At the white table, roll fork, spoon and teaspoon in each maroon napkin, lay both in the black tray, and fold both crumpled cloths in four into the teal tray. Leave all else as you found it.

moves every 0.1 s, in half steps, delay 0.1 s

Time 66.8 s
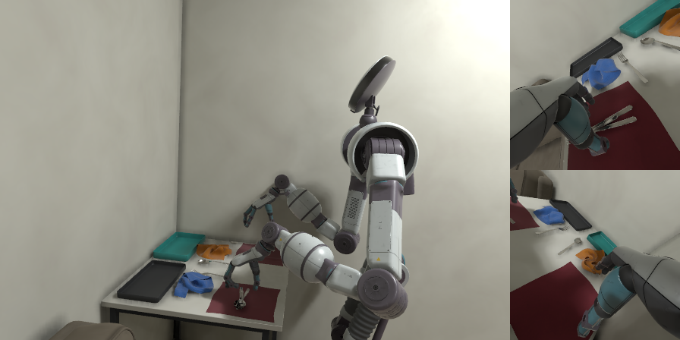C508 R515634698499600500403499477119t521486652i530630654m506630655e625641671 L497658570500600500600500495101t523504654i527374654m506392654e597613480

Lt499506498m500488499
Lt499503499
hold
hold
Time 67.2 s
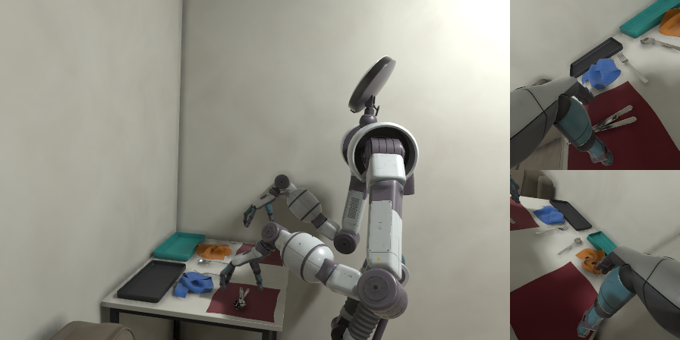C508 R515634698499600500403499477119t521486652i530630654m506630655e625641671 L497658570500600500600500495119t522513652i530373654m506371654e597613480

hold
hold
R495502488t500501500i500499500m500499500e505500503 L483494480
R492506475t500504501i500497501e512500511 L466490460
R489508465500502500500t500501500i500499500e518500519 L452486446
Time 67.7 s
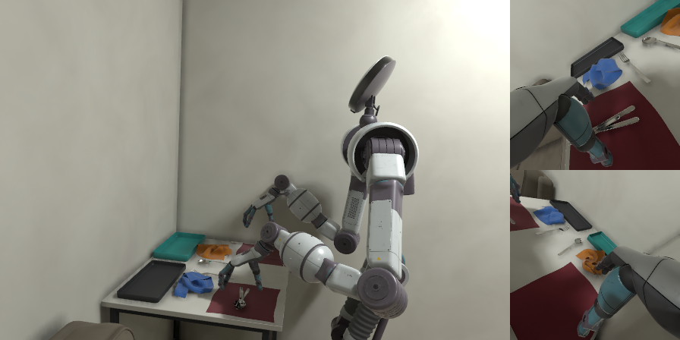C508 R514635695500600500403500477119t521489652i530628654m506630654e626641672 L493657565500600500600500495119t522514652i530373654m506370654e596611477

R486512456t500503501i500497501m500496500e522498526 L452488446t500498501i501500500m500502500
R484510453500502500500t500503501i500496501m500495500e520496530 L462488459501502502500
R485512452500502500500t500505501i500495500m500495500e519496531 L476496475501504502500t500496501i500501500
R487514454498504501500t500505500i500495500m500495500e516496531 L486500486500504500500
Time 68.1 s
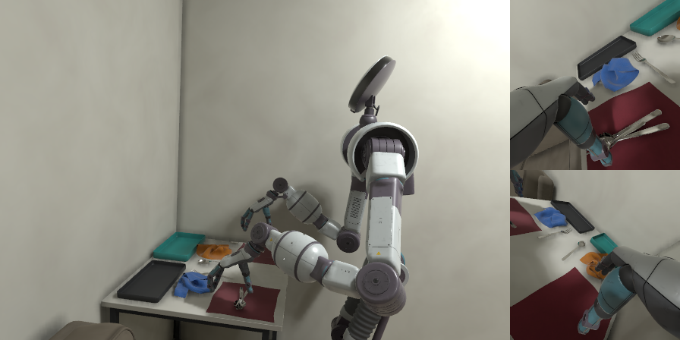C508 R511637686500600501402500479112t522492653i530623655m506625654e630640678 L486655558500600500600500494118t522512653i530375655m506372654e593606472

R487514454t500505501i500499500m500498500e513496531 L485500489500504500500t500494502i500499500m500501500
R484510453498502501500t500514502i500493502m500495500e506494532 L485498489500504500500t500498500i500496499
R483510452500502500500t500501500i500497500m500498500e501494528 L487500488500504500500t500496500i500499499m500505500
R484512450500502500500t500501499m500495500e496498511 L488502489500506500500t500496499m500505500
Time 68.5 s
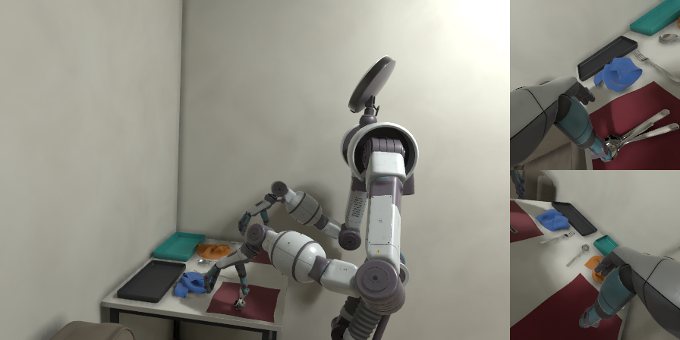C508 R508639676500600500402500481096t522502655i530617656m506620654e631639685 L483655556500600500600500491112t522507653i530375655m506373654e592604471

R485514452498502501500t500497498m500495500e495498504 L488502489t499495500i500504500m500505500
R484512450498502501500t500501499i500498499m500495500e493500495 L488500489500504500500t499496500i500503499m500505500
R484510450t500504500i500496500m500495500e490500501 L489498491500506500500t500496500i500505499m500505500
R483512449500502500500t500505500i500496500m500495500e489500496 L489500491500506500500t500495500m500505500
